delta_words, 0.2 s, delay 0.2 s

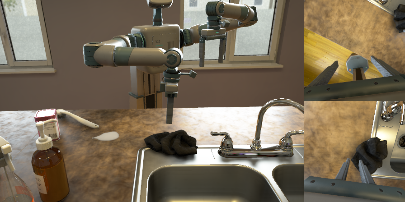R 61 444 916, -6 100 -3, -6 -3 -100, 36. L 298 275 1214, 0 100 0, -82 0 -57, 128. Camera 1541, -1 37 93, 100 3 0

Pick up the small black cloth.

R right 1 down 6 near 12 tipaway 1 cw 17 tipright 4 L right 0 tipaway 0
